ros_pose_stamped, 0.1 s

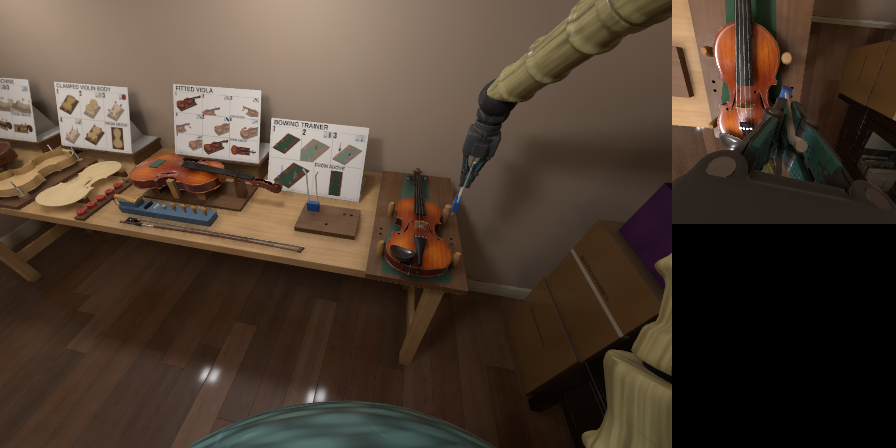R 786 -457 248, 0 1 -100, -49 -87 -1, 5. Base. Head -5 43. Camera 132 -9 706, 73 -6 -68, -9 -100 0
pose: {position: {x: 0.7863, y: -0.4566, z: 0.2477}, orientation: {x: -0.967, y: 0.254, z: 0.004, w: 0.006}}
gripper: {position: 0.0047}
base: {forward: 0.0000, left: 0.0000, turn_left: 0.000}
head: {pan: -0.087, tilt: 0.750}

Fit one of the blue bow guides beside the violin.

pose: {position: {x: 0.7786, y: -0.4754, z: 0.2094}, orientation: {x: -0.981, y: 0.193, z: 0.004, w: 0.002}}
gripper: {position: 0.0000}
